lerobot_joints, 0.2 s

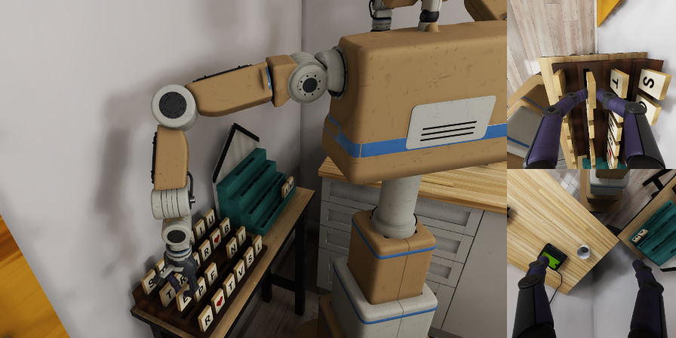R joints 126 3 -107 79 -84 38 73, 397 -101 1304, 0 0 -100, 0 100 0, 126, tips 0 -74 146, 0 74 147. L joints 4 88 -126 86 37 -6 -36, -71 638 924, 8 11 -99, 61 78 14, 7, tips 0 13 145, 0 -11 146. Torso joints 716. Base. Camera -705 515 1646, 85 -12 -51, -18 -98 -6
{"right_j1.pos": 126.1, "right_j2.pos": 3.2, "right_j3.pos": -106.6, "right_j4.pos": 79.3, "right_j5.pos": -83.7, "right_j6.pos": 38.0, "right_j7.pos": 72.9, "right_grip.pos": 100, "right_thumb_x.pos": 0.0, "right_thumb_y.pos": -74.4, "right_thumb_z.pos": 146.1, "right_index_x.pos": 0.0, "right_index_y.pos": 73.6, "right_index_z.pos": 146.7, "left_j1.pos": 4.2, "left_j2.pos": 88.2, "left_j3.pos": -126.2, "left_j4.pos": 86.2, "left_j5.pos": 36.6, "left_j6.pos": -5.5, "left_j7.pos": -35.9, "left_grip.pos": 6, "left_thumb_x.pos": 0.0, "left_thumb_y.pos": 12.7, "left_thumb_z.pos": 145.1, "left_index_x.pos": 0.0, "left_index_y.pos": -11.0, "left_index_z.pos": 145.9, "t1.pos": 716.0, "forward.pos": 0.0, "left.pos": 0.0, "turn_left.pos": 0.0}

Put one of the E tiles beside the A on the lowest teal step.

{"right_j1.pos": 126.1, "right_j2.pos": 3.2, "right_j3.pos": -106.6, "right_j4.pos": 79.3, "right_j5.pos": -83.7, "right_j6.pos": 38.0, "right_j7.pos": 72.9, "right_grip.pos": 100, "right_thumb_x.pos": 0.0, "right_thumb_y.pos": -74.4, "right_thumb_z.pos": 146.1, "right_index_x.pos": 0.0, "right_index_y.pos": 73.6, "right_index_z.pos": 146.8, "left_j1.pos": 4.5, "left_j2.pos": 94.5, "left_j3.pos": -125.1, "left_j4.pos": 92.9, "left_j5.pos": 35.6, "left_j6.pos": -4.3, "left_j7.pos": -39.8, "left_grip.pos": 0, "left_thumb_x.pos": 0.0, "left_thumb_y.pos": 4.3, "left_thumb_z.pos": 141.8, "left_index_x.pos": 0.0, "left_index_y.pos": 2.8, "left_index_z.pos": 140.1, "t1.pos": 715.9, "forward.pos": 0.0, "left.pos": 0.0, "turn_left.pos": 0.0}
